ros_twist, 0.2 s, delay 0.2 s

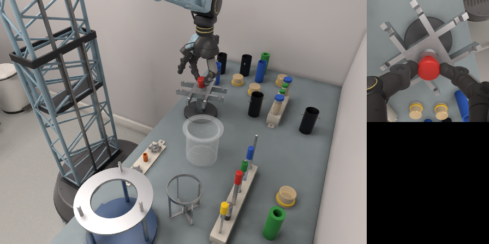R 499 158 173, 0 0 -100, -93 37 0, 28, tips 0 -26 175, 30 98 176, 0 26 178, -30 100 175. Base. Camera 918 -676 746, -39 65 -65, 86 51 0

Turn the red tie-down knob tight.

twist: {linear: {x: 0.001, y: -0.005, z: -0.004}, angular: {x: -0.02, y: 0.04, z: -0.61}}
gripper: {position: 0.014}
thumb: {thumb_x: 0.000, thumb_y: 0.000, thumb_z: 0.000}
index: {index_x: 0.000, index_y: 0.000, index_z: 0.000}
middle: {middle_x: 0.000, middle_y: 0.000, middle_z: 0.000}
ring: {ring_x: 0.000, ring_y: 0.000, ring_z: 0.000}
cmd_vel: {linear: {x: 0.000, y: 0.000}, angular: {z: 0.00}}
